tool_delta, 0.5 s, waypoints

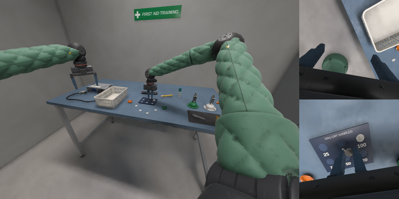R 7 397 818, 0 100 -1, 94 -1 -33, 19. L -415 224 633, 0 100 0, 81 0 58, 110. Camera 441, 0 46 89, 100 0 0

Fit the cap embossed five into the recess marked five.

R517484505501501500496 L499500499500500500500
